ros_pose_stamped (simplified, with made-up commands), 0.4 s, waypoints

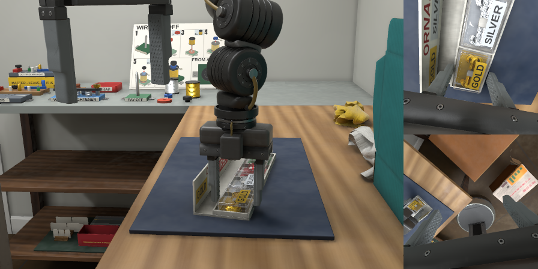R 628 -81 1068, 0 0 -100, 0 -100 0, 110. L 572 199 833, 0 0 -100, 92 40 0, 61. Camera 987 -378 1138, -62 74 -27, 77 64 -2
right_pose: {position: {x: 0.6276, y: -0.0812, z: 1.0675}, orientation: {x: -1.000, y: 0.000, z: 0.000, w: 0.000}}
right_gripper: {position: 0.1100}
left_pose: {position: {x: 0.5722, y: 0.1993, z: 0.8327}, orientation: {x: -0.547, y: -0.837, z: 0.001, w: 0.000}}
left_gripper: {position: 0.0605}

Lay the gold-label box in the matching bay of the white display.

right_pose: {position: {x: 0.6274, y: -0.0809, z: 1.0677}, orientation: {x: -1.000, y: 0.000, z: 0.000, w: 0.000}}
left_pose: {position: {x: 0.5664, y: 0.1999, z: 0.8915}, orientation: {x: -0.547, y: -0.837, z: 0.001, w: 0.000}}
